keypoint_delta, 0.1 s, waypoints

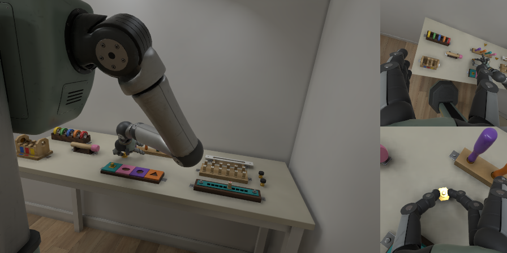R -289 491 1007, -20 75 63, 89 -12 43, 11, tips 0 -15 145, 23 93 137, 0 14 146, -23 89 140. L -731 81 913, 24 77 60, 97 -25 -7, 126, tips 0 76 145, 23 -74 147, 0 -74 147, -23 -74 147. Base. Camera 520, 3 30 95, 100 -9 0

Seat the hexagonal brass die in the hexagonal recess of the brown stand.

R533461447510498506489500496t500503499i500501498m500494498r500501499 L501500499499499501499499501 B500500500
